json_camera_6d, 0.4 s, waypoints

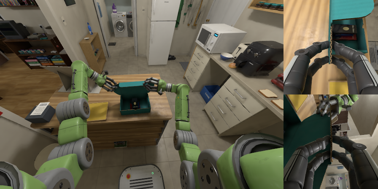R 27 -79 688, -95 -20 25, -1 -76 -65, 0, tips 19 -5 146, 18 8 147, -18 6 146, -18 -6 146. L -209 -51 734, 67 44 60, 12 73 -67, 0, tips 18 4 146, 18 -8 146, -18 -8 145, -18 4 145. Base. Head -6 48. Camera 1548, 0 -66 -75
{"right": {"position": [0.027, -0.079, 0.688], "rotation": [-0.315, 0.617, -0.721, -0.012, -0.762, -0.648], "gripper": 0.000, "thumb": [0.019, -0.005, 0.146], "index": [0.018, 0.008, 0.147], "middle": [-0.018, 0.006, 0.146], "ring": [-0.018, -0.006, 0.146]}, "left": {"position": [-0.209, -0.051, 0.734], "rotation": [0.736, -0.516, -0.438, 0.117, 0.735, -0.668], "gripper": 0.000, "thumb": [0.018, 0.004, 0.146], "index": [0.018, -0.008, 0.146], "middle": [-0.018, -0.008, 0.145], "ring": [-0.018, 0.004, 0.145]}, "base": [0.000, 0.000, 0.000], "head": [-0.100, 0.841]}

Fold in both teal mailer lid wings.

{"right": {"position": [0.027, -0.088, 0.683], "rotation": [-0.326, 0.386, -0.863, -0.048, -0.918, -0.393], "gripper": 0.001, "thumb": [0.019, -0.007, 0.145], "index": [0.018, 0.010, 0.146], "middle": [-0.018, 0.009, 0.145], "ring": [-0.018, -0.008, 0.145]}, "left": {"position": [-0.210, -0.051, 0.733], "rotation": [0.737, -0.517, -0.435, 0.118, 0.733, -0.670], "gripper": 0.000, "thumb": [0.018, -0.029, 0.122], "index": [0.018, 0.036, 0.111], "middle": [-0.018, 0.034, 0.112], "ring": [-0.018, -0.035, 0.115]}, "base": [0.000, 0.000, 0.000], "head": [-0.102, 0.841]}
